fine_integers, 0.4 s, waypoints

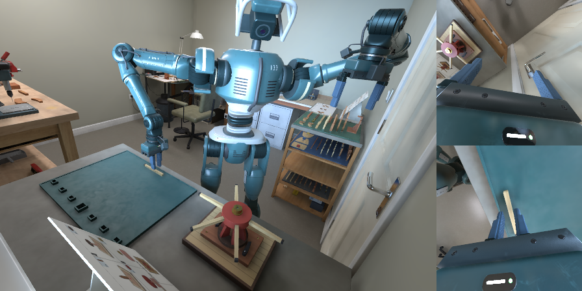R 151 -401 46, 1 1 -100, 75 -66 0, 21. L 399 219 448, 0 0 -100, 0 100 0, 110. Base. Camera 943 -261 575, -88 15 -46, 11 99 10
15070,-40104,4621,-28496,-12973,-189,2150,39861,21949,44760,10,-31416,4,11000,0,0,0

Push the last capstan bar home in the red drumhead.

15109,-40451,2494,-28487,-13009,-138,2150,39842,21957,44772,9,-31419,3,11000,-1,-3,0
